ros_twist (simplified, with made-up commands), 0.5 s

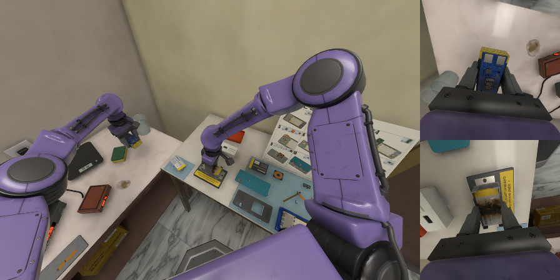R 454 -140 52, 0 0 -100, -67 74 0, 46. L 683 202 109, 0 0 -100, -67 74 0, 51. Base. Head -18 48. Camera 126 -24 629, 64 -21 -74, -31 -95 0

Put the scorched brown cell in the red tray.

right_twist: {linear: {x: 0.055, y: -0.058, z: 0.077}, angular: {x: 0.00, y: 0.00, z: 0.06}}
right_gripper: {position: 0.038}
left_twist: {linear: {x: 0.000, y: 0.000, z: 0.000}, angular: {x: 0.00, y: 0.00, z: 0.00}}
left_gripper: {position: 0.042}
cmd_vel: {linear: {x: 0.000, y: 0.000}, angular: {z: 0.000}}
head: {pan: 0.00, tilt: 0.00}
